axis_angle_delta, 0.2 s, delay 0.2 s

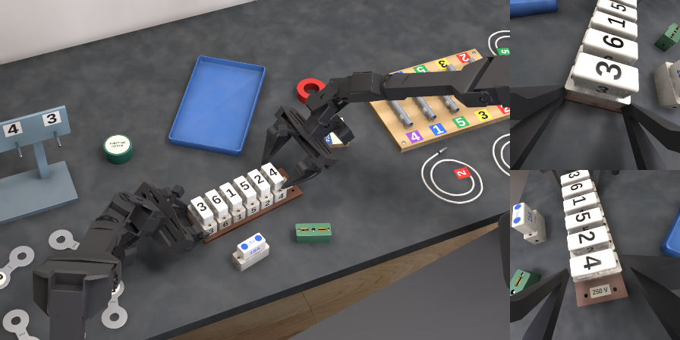R 478 -124 53, 0 63 -78, 100 2 2, 66. L 472 58 19, 3 -69 -72, -100 -4 0, 65. Camera -353 466 1309, 53 -34 -78, -51 -86 3

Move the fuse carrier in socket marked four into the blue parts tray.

right position: 0.0 0.5 -0.5; rotation: 0.72 0.01 0.70 0.6; gripper: 3.9
left position: 0.0 0.0 0.0; gripper: 5.9
